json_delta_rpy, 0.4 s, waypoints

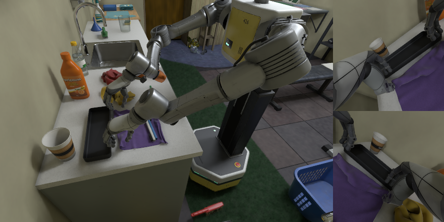R 761 85 972, 10 7 -99, 98 15 11, 35, tips 14 25 134, 25 77 135, 6 77 135, -11 77 131. L 765 294 973, 10 -7 -99, -99 11 -11, 35, tips 14 -25 134, 25 -76 136, 6 -76 136, -11 -77 131. Base. Camera 727 755 1505, -23 -72 -66, -96 28 3

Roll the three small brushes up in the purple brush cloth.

{"right": {"position": {"x": -34.8, "y": 10.7, "z": 34.8}, "rotation": {"roll": 0.1, "pitch": 0.3, "yaw": 0.0}, "thumb": {"thumb_x": 0.4, "thumb_y": 0.0, "thumb_z": 0.0}, "index": {"index_x": 0.0, "index_y": 0.1, "index_z": 0.0}, "middle": {"middle_x": 0.0, "middle_y": 0.2, "middle_z": 0.1}, "ring": {"ring_x": 0.0, "ring_y": -0.4, "ring_z": -0.1}}, "left": {"position": {"x": -25.4, "y": 25.8, "z": 37.7}, "rotation": {"roll": -0.8, "pitch": 0.0, "yaw": -4.7}, "thumb": {"thumb_x": 0.2, "thumb_y": -0.1, "thumb_z": 0.0}, "index": {"index_x": 0.0, "index_y": -0.1, "index_z": 0.0}, "middle": {"middle_x": 0.0, "middle_y": -0.1, "middle_z": 0.0}, "ring": {"ring_x": 0.0, "ring_y": -0.6, "ring_z": 0.5}}, "base": {"forward": 0.1, "left": 0.3, "turn_left": 0.0}}
